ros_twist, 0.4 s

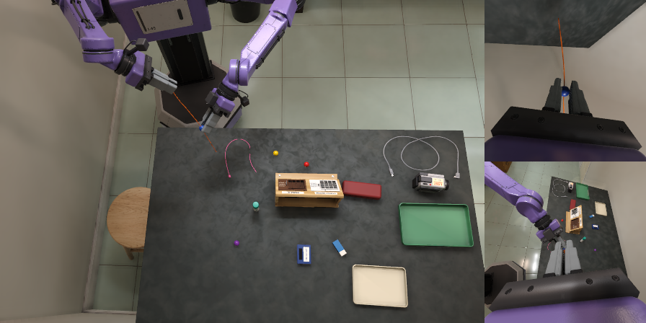R 576 28 487, 28 70 -65, 94 -5 35, 8. L 624 88 279, 54 -67 -51, 82 26 52, 18. Base. Camera 1164 179 1447, -32 0 -95, 18 98 -6

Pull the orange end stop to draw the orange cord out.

right_twist: {linear: {x: 0.004, y: -0.168, z: 0.112}, angular: {x: 0.26, y: 0.34, z: -0.55}}
right_gripper: {position: 0.005}
left_twist: {linear: {x: 0.007, y: -0.106, z: -0.099}, angular: {x: 0.04, y: 0.00, z: -0.03}}
left_gripper: {position: 0.011}
cmd_vel: {linear: {x: 0.000, y: 0.000}, angular: {z: 0.000}}
